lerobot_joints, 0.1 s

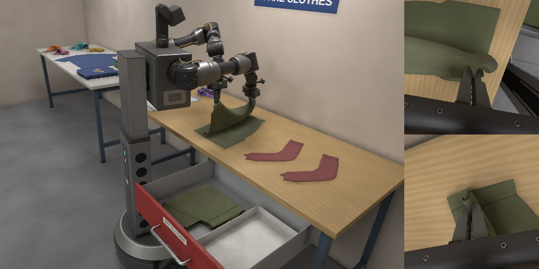R joints 95 -6 -114 58 -54 5 -32, 676 40 291, 31 20 -93, 21 -97 -14, 5. L joints 110 -9 -95 113 -69 13 137, 337 -84 384, -3 -11 -99, -98 -21 5, 4. Torso joints 773. Base. Camera -493 -1484 968, 42 79 -44, 89 -45 4
{"right_j1.pos": 95.2, "right_j2.pos": -6.0, "right_j3.pos": -113.6, "right_j4.pos": 57.6, "right_j5.pos": -54.0, "right_j6.pos": 5.0, "right_j7.pos": -31.9, "right_grip.pos": 5, "left_j1.pos": 109.7, "left_j2.pos": -9.4, "left_j3.pos": -94.6, "left_j4.pos": 113.1, "left_j5.pos": -68.9, "left_j6.pos": 12.8, "left_j7.pos": 137.2, "left_grip.pos": 4, "t1.pos": 773.0, "forward.pos": 0.0, "left.pos": 0.0, "turn_left.pos": 0.0}

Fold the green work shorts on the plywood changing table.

{"right_j1.pos": 95.9, "right_j2.pos": -6.8, "right_j3.pos": -112.9, "right_j4.pos": 57.9, "right_j5.pos": -54.5, "right_j6.pos": 5.0, "right_j7.pos": -30.9, "right_grip.pos": 0, "left_j1.pos": 113.6, "left_j2.pos": -7.0, "left_j3.pos": -94.1, "left_j4.pos": 114.5, "left_j5.pos": -68.3, "left_j6.pos": 19.6, "left_j7.pos": 136.9, "left_grip.pos": 0, "t1.pos": 773.2, "forward.pos": 0.0, "left.pos": 0.0, "turn_left.pos": 0.0}
